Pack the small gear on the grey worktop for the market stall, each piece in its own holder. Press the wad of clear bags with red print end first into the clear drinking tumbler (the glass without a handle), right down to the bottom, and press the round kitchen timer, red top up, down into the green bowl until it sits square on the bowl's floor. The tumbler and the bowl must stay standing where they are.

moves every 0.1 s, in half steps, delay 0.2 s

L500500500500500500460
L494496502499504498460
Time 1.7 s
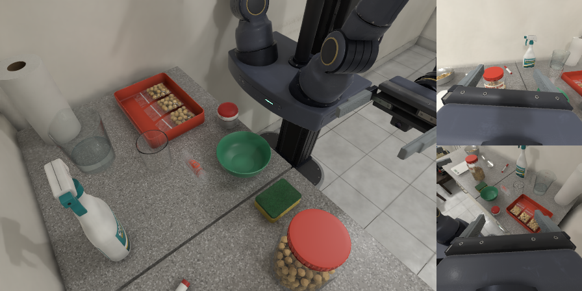C550 R481563441491558419400498509110e555528524 L556579319414508450452512587110e597513396

L484492504500508496460
L468488507499516492500
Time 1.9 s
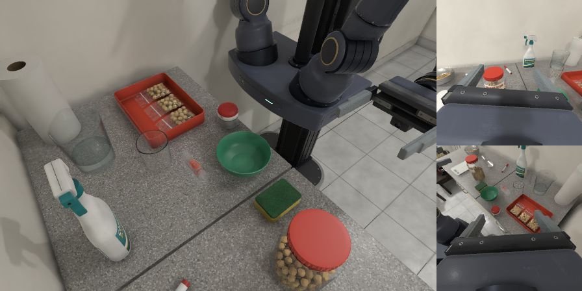C550 R481563441491558419400498509110e555528524 L555578319413509451452512587110e597513396

L454486510499522487500
L446484511500528485460
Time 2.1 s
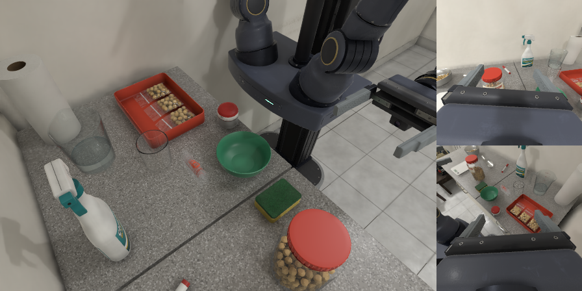C550 R481563441491558419400498509110e555528524 L554578319412510454455513589106e597513397

L441486514500530485472
L439492514500532485500
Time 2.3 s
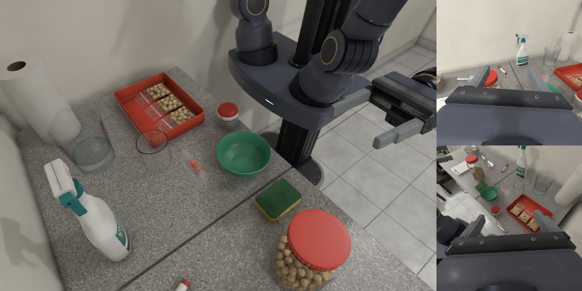C550 R481563441491558419400498509110e555528524 L547576320408516465468516593070e597513398

L438498513499534483500
L438504513499534483500
